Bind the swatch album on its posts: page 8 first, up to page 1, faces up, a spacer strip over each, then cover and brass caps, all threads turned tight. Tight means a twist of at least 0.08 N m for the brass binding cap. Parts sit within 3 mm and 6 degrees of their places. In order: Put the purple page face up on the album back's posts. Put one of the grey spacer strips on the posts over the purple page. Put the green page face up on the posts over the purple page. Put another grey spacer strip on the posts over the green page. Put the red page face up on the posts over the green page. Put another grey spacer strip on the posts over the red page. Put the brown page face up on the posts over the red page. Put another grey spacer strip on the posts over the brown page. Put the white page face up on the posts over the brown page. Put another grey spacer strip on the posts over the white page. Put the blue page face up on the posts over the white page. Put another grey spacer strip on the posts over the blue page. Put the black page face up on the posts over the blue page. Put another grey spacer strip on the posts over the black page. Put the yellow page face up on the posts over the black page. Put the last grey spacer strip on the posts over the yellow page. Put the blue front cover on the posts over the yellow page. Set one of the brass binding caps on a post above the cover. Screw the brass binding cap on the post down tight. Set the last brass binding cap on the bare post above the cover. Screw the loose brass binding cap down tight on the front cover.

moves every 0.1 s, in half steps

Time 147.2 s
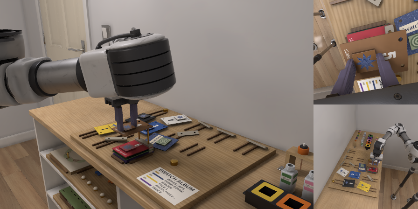C518 R476584447500600500577500564037e495520358

hold
hold
hold
hold
R500504502
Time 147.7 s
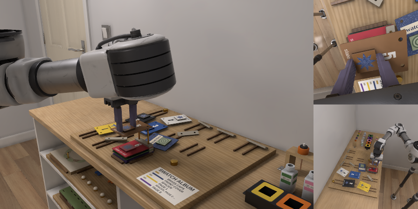C518 R476584447500600500577500564037e495520358

R500508502
R500510500
R500512500e502512500
R500512500e502512500
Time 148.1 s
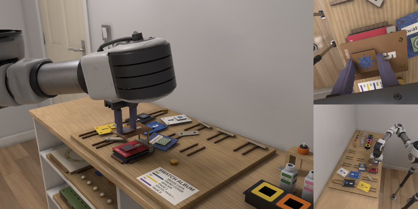C518 R475586447500600500577500564037e495522358

R500512500e502510502
hold
R500502500
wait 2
R500512500
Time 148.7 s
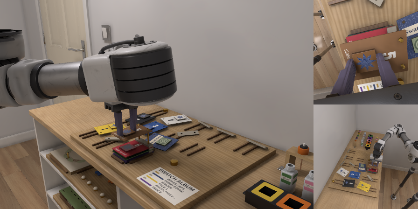C518 R476587447500600500577500564037e495523358

R500524500
R500542500
R500548500
R498542500
